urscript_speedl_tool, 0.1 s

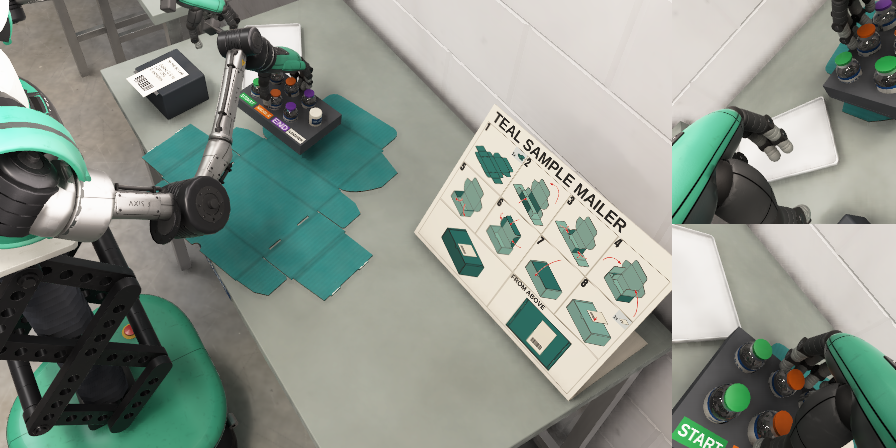R -121 1011 1131, 0 100 1, 66 -1 75, 71, tips 15 5 125, 21 90 126, 4 90 126, -12 85 121, -27 85 110. L -270 980 1258, 0 100 1, -94 0 -34, 52, tips 15 -13 125, 24 -80 125, 6 -80 125, -10 -40 66, -22 -39 59. Base. Camera 1947, -1 79 61, 100 1 0

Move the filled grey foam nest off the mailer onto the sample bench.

speedl(in_tool([0.000, 0.000, 0.000, 0.00, 0.00, 0.00]), a=5) # right
rq_move(108) # right
set_thumb([0.000, 0.000, 0.000]) # right
set_index([0.000, 0.000, 0.000]) # right
set_middle([0.000, 0.000, 0.000]) # right
set_ring([0.000, 0.000, 0.000]) # right
set_little([0.000, 0.000, 0.000]) # right
speedl(in_tool([0.000, 0.000, 0.000, 0.00, 0.00, 0.00]), a=5) # left
rq_move(117) # left
set_thumb([0.000, 0.000, 0.000]) # left
set_index([0.000, 0.000, 0.000]) # left
set_middle([0.000, 0.000, 0.000]) # left
set_ring([0.000, 0.000, 0.000]) # left
set_little([0.000, 0.000, 0.000]) # left
set_base([-0.036, -0.022, 0.01])
